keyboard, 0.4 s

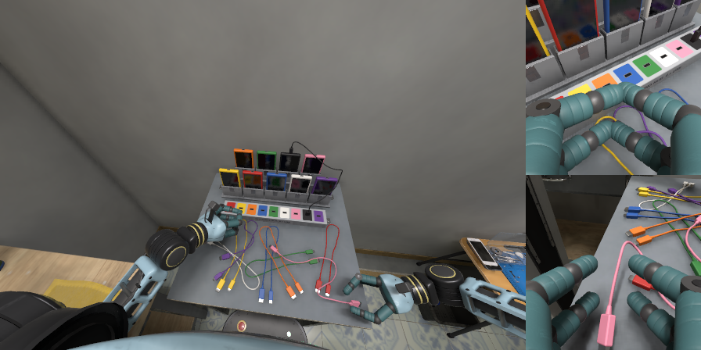R 237 570 63, -93 36 -11, -11 0 99, 24, tips 19 -20 131, 19 20 131, -19 20 131, -19 -21 131. L -88 509 281, 55 52 66, 77 0 -64, 0, tips 19 9 127, 19 1 122, -19 -6 126, -19 3 124. Base. Camera 621, 0 74 67, 100 0 0

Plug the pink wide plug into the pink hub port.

L> z8 thumb 0 37 26 index 0 -44 41 middle 0 -45 43 ring 0 44 42
